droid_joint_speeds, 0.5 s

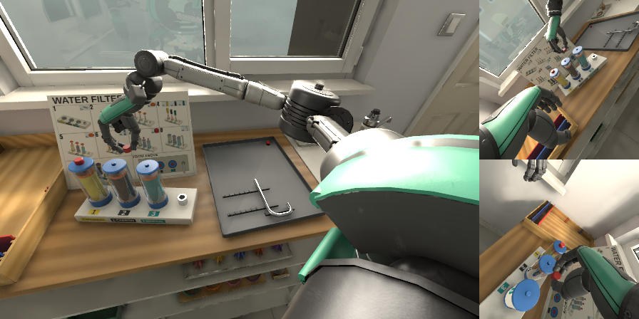R joints 84 48 -72 84 95 -65 -22, 582 -169 221, 0 0 -100, 59 81 0, 12, tips 15 34 124, 24 62 125, 6 61 125, -10 43 56, -22 42 51. L joints -51 124 57 105 118 -47 -16, 496 154 261, -1 0 -100, -58 81 0, 50, tips 15 -14 124, 21 -79 125, 4 -79 125, -12 -80 122, -27 -82 109. Torso joints 295. Base. Head -45 37. Camera 94 -62 540, 52 -57 -64, -71 -70 5

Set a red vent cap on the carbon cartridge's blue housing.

[-0.04, -0.15, -0.04, -0.03, -0.14, 0.09, 0.16, 1.00, 0.000, 0.000, 0.000, 0.000, 0.000, 0.000, 0.000, 0.000, 0.000, 0.000, 0.000, 0.000, 0.000, 0.000, 0.000, 0.00, 0.00, 0.00, 0.00, 0.00, 0.00, 0.00, 0.48, 0.000, 0.000, 0.000, 0.000, 0.000, 0.000, 0.000, 0.000, 0.000, 0.000, 0.000, 0.000, 0.000, 0.000, 0.000, 0.000, 0.000, 0.000, 0.000, 0.00, 0.00]
